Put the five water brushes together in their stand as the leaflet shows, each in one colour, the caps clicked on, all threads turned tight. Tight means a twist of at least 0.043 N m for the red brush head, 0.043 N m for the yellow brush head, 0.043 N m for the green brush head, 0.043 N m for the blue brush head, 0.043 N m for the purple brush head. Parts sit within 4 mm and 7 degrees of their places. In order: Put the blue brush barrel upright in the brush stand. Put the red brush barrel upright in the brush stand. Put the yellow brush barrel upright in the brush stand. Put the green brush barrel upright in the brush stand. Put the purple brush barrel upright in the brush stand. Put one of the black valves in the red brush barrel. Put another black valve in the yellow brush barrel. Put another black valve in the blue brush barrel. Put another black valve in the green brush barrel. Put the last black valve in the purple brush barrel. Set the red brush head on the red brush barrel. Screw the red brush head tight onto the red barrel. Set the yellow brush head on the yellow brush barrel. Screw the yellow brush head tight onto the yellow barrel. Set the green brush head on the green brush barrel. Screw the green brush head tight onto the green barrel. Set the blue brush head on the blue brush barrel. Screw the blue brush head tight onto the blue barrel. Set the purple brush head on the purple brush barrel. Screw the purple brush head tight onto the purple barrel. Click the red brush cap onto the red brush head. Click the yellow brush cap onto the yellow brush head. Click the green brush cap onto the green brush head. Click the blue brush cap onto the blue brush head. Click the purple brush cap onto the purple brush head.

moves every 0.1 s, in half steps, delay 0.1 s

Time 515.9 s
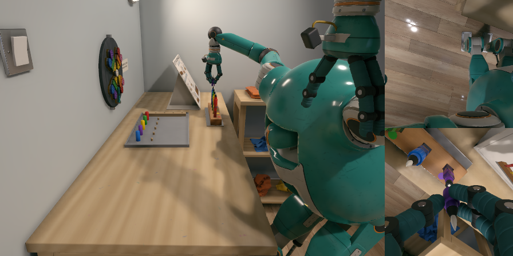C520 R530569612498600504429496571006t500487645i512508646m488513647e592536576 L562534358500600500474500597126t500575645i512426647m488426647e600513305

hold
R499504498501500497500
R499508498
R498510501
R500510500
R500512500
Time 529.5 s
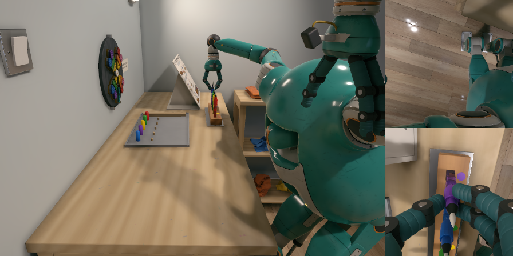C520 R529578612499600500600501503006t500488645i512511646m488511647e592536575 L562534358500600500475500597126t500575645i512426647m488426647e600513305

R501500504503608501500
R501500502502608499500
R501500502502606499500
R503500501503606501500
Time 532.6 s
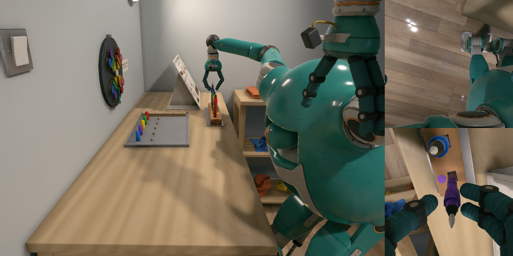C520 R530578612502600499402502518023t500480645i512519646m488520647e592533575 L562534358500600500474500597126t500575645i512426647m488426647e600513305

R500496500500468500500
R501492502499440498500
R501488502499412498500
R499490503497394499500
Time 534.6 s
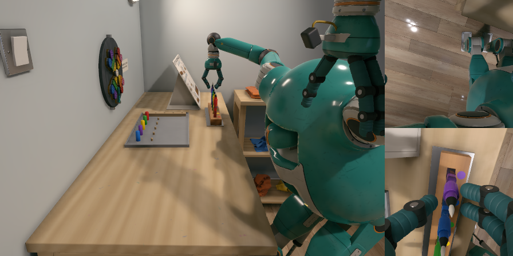C520 R529576612498600499595502531023t500480645i512520646m488520647e591537576 L562534358500600500475500597126t500575645i512426647m488426647e600513305

R502500499499388498500
R502500499499388498500
R502500499497390499500
R502500499497388499500
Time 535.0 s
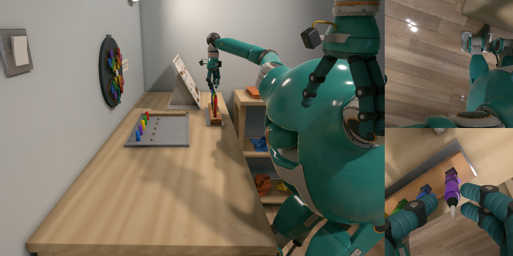C520 R529576612500600498542502591023t500480645i512520646m488520647e591538576 L562534358500600500474500597126t500575645i512426647m488426647e600513305

R502500499498388501500
R502504499498388501500
R503510501497388499500
R501512502497410499500e496510501
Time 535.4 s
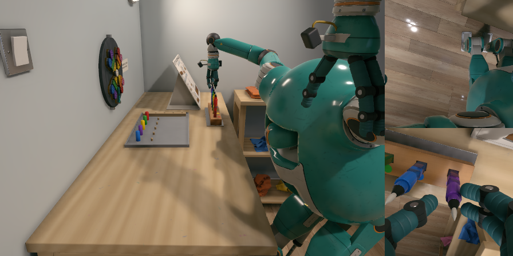C520 R530576611501600498461502592023t500480645i512520646m488520647e591538576 L562534358500600500474500597126t500575645i512426647m488426647e600513305

R499508503498442501500
R500504500500470500500
R502502499500488500500
hold
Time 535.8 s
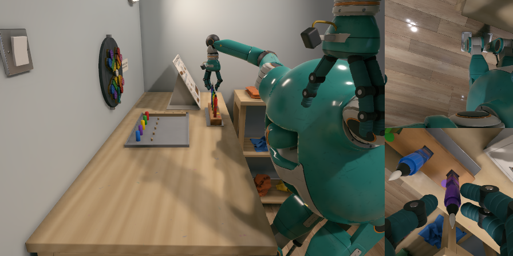C520 R530578612502600499429503571023t500480645i512520646m488520647e590539576 L562534358500600500474500597126t500575645i512426647m488426647e600513305

hold
Rt500501500m500499500
Rt500505500i500495500m500494500
hold
Rt500505500i500495500m500494500
Rt500505500i500495500m500494500
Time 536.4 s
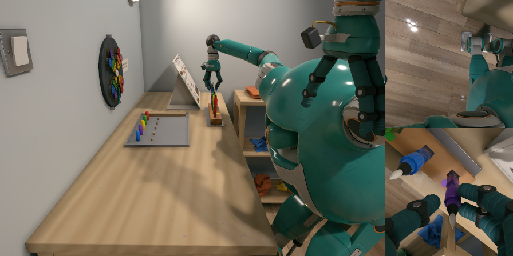C520 R530578612502600498429503570016t500483645i512516647m488516647e590539576 L562534358500600500474500597126t500575645i512426647m488426647e600513305

Rt500505500i500495500m500494500
Rt500499500i500495500m500499499
Rt500504498i500497499m500496498
Rt500511495i500494497m500492496
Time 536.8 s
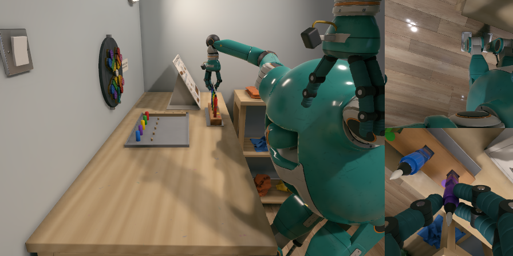C520 R530578612502600498429503571010t500485646i512512647m488512647e590539576 L562534358500600500474500597126t500575645i512426647m488426647e600513305

Rt500516493i500492496m500489496
Rt500512495i500493497m500492497
R500500500500512500500i500492497m500492497
R500500500500532500500t500510496
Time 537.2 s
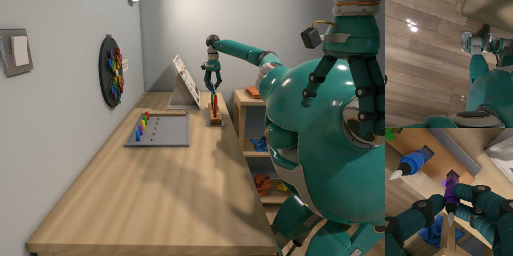C520 R530578612502600498430503571007t500488645i512512646m488511646e590539576 L562534358500600500474500597126t500575645i512426647m488426647e600513305

R498500501502562499500
R497500499502590499500
R497500499502606499500
R498500501503610501500t500512495i500491496m500491497
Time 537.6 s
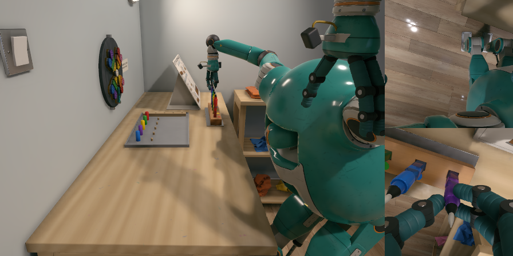C520 R529578612501600498475502597007t500488645i512512646m488511646e590539576 L562534358500600500474500597126t500575645i512426647m488426647e600513305

R498500501503612501500t500513494i500489496m500489496e501506502
R498500501501612502500t500515493i500488495m500488495
R498500501501612502500
R498500501502612499500
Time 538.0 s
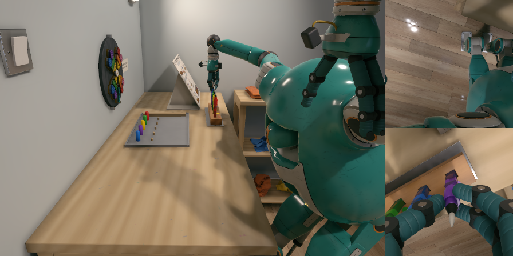C520 R529578612499600498554502584006t500488645i512512646m488511646e591539576 L562534358500600500475500597126t500575645i512426647m488426647e600513305

R498500501502610499500
R499500503503610501500
R499500503501612502500
R501500502501612502500
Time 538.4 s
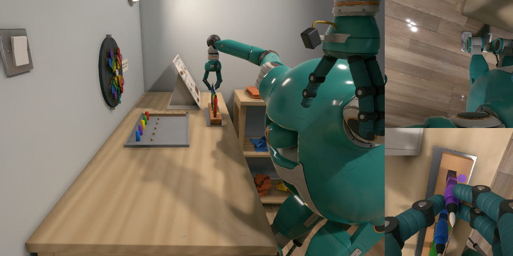C520 R528578612498600500598502518006t500488645i512512646m488511646e592539576 L562534358500600500474500597126t500575645i512426647m488426647e600513305

R501500502502612499500
R501500502502612499500e498500501
R501500502503610501500
R501500502503612501500
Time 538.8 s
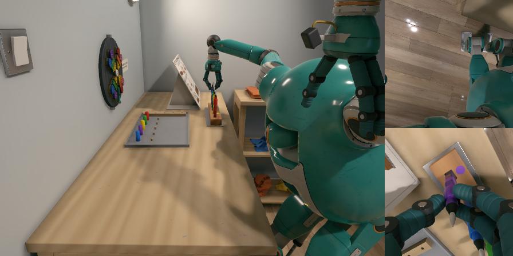C520 R528578613498600502579502439006t500488645i512512646m488511646e592538576 L562534358500600500474500597126t500575645i512426647m488426647e600513305

R503500501501612502500
R503502501500612500500
R503502501502612499500
R502500499502610499500
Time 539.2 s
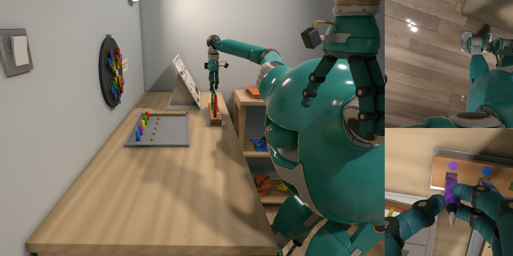C520 R529578613500600503508503400006t500488645i512512646m488511646e592537576 L562534358500600500474500597126t500575645i512426647m488426647e600513305

R502500499503610501500
R502500499503612501500
R502500499503612501500e497498499
R501500497500612500500
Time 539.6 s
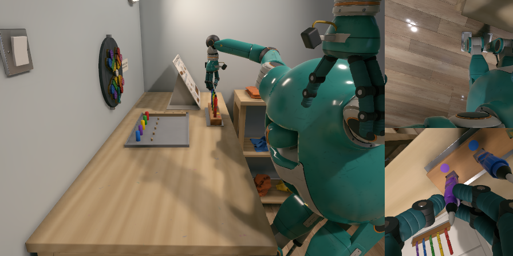C520 R529578613502600503433503426006t500488645i512512646m488511646e592535575 L562534358500600500474500597126t500575645i512426647m488426647e600513305

R501500497500612500500
R501500497503610501500
R499500498503590501500
R500500500500560500500e498504501
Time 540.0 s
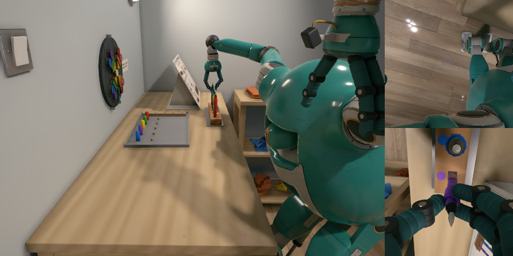C520 R530578612503600501400503498006t500488645i512512646m488511646e591534575 L562534358500600500475500597126t500575645i512426647m488426647e599513305

R500500500500532500500
hold
hold
Rt500514494m500490496
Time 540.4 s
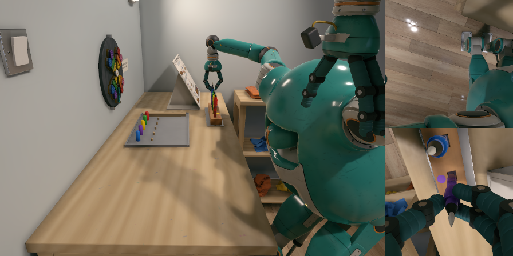C520 R530578612503600500402503518006t500488645i512512646m488511646e591535575 L562534358500600500475500597126t500575645i512426647m488426647e599513305

Rt500507497i500495498m500495498
Rt500499500i500501500m500501500
Rt500498500i500502500m500502500
Rt500498500i500502500m500502500
Rt500497500i500503500m500503500
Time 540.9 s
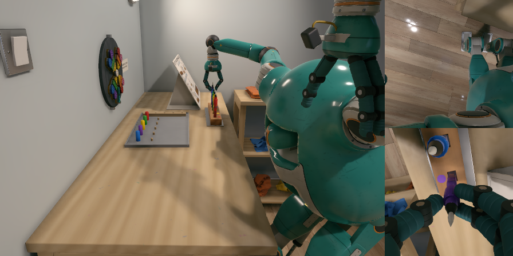C520 R530578612503600500402503518011t500486645i512514646m488513647e591535575 L562534358500600500474500597126t500575645i512426647m488426647e599513305

Rt500494500i500506500m500507500
Ri500506500m500507500
Ri500503500m500504500
hold
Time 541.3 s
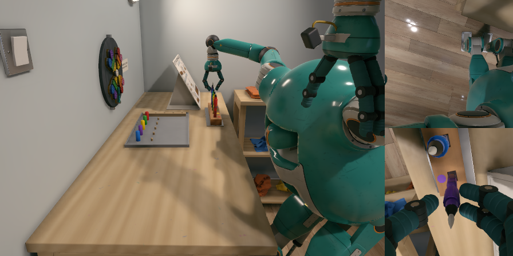C520 R530578612503600500402503518022t500480645i512519646m488519647e591535575 L562534358500600500474500597126t500575645i512426647m488426647e599513305

hold
R500498500500488500500
R500496500500468500500
R500492500499440498500
R501488502497412499500
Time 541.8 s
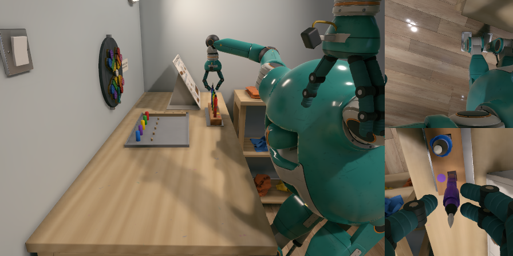C520 R530578612503600500400503507023t500480645i512520646m488519647e591534575 L562534358500600500474500597126t500575645i512426647m488426647e599513305

R499490503498394501500
R499496503498388501500
R499500503497388499500
R498500501497388499500
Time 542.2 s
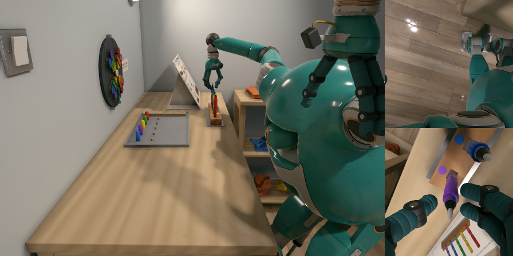C520 R530576613502600502421503439023t500480645i512520646m488519647e591534575 L562534358500600500474500597126t500575645i512426647m488426647e599513305

R498500501498388501500
R498500501498388501500
R497500499500388500500
R497500499500390500500
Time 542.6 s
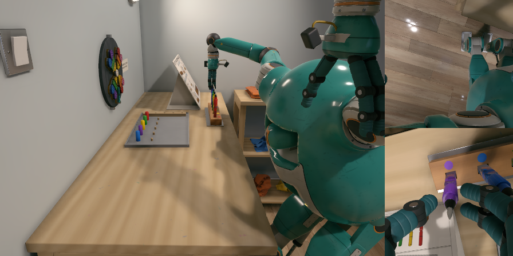C520 R529576613500600502492502400023t500480645i512520646m488519647e592535575 L562534358500600500474500597126t500575645i512426647m488426647e599513305

R497500499498390501500e499512503
R497500499497388499500
R500500500499388498500
R499500498499390498500
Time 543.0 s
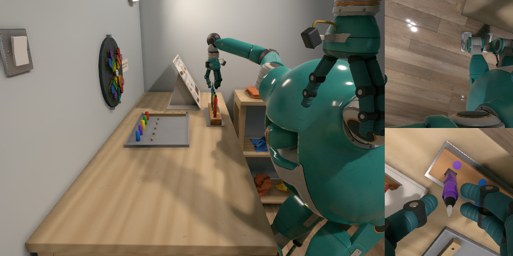C520 R528576613498600502568502426023t500480645i512520646m488519647e592537576 L562534358500600500475500597126t500575645i512426647m488426647e600513305

R499500498498388501500
R499500498498388501500
R501500497497390499500
R501500497497388499500
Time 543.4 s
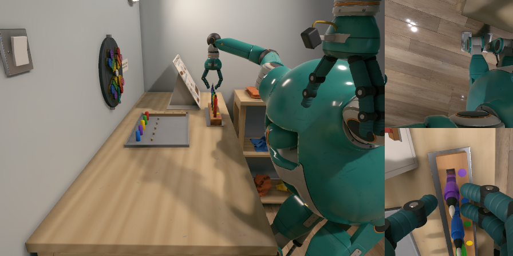C520 R528576612498600500600502500023t500480645i512520646m488519647e592538576 L562534358500600500474500597126t500575645i512426647m488426647e600513305

R499500498498388501500
R501500497498388501500e498508501
R502498499498388501500
R502498499498388501500
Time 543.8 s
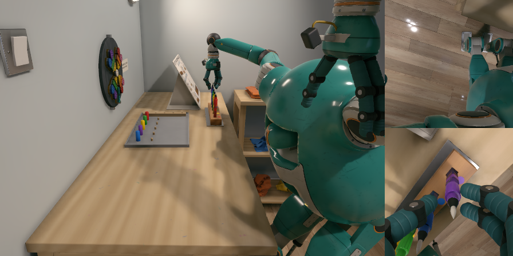C520 R529576612499600498568502573023t500480645i512520646m488519647e591538576 L562534358500600500474500597126t500575645i512426647m488426647e600513305

R502500499500388500500
R502500499499390498500
R503504501497388499500
R503510501497388499500
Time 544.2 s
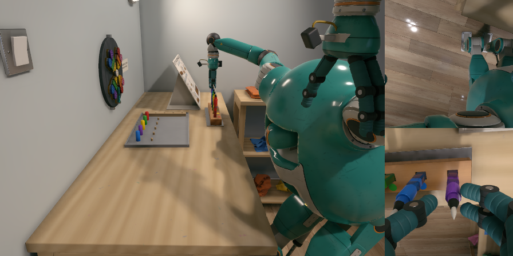C520 R529576611501600498492502600023t500480645i512520646m488519647e590538576 L562534358500600500474500597126t500575645i512426647m488426647e600513305

R503512501498410501500
R500510500500440500500
R500506500500468500500
hold
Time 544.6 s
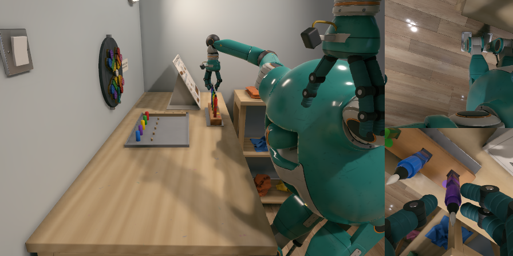C520 R530578612502600498433503574023t500480645i512520646m488519647e590539576 L562534358500600500475500597126t500575645i512426647m488426647e599513305

hold
Rm500499500
Rt500505500i500496500m500495500
hold
Rt500505500i500496500m500495500
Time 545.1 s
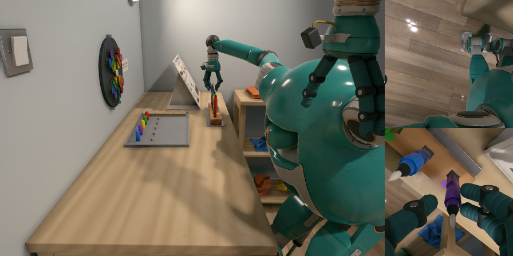C520 R530578612502600498429503571021t500481645i512519646m488518647e590539576 L562534358500600500474500597126t500575645i512426647m488426647e600513305

Rt500505500i500496500m500495500
Rt500505500i500496500m500495500
Rt500502500i500496500m500498500
Rt500499500i500495500m500500499
